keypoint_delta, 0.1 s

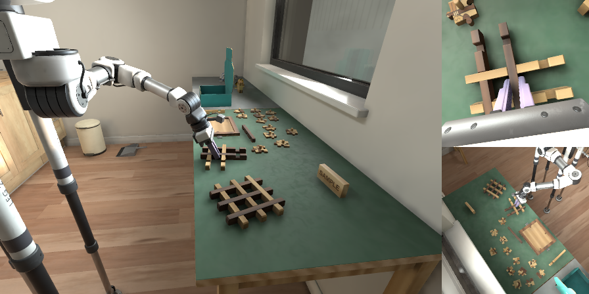R -13 414 766, 44 90 -2, -4 0 -100, 14. Base. Camera 1254, 0 45 89, 100 -1 0

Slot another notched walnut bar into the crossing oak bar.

R500500500500500517499499482
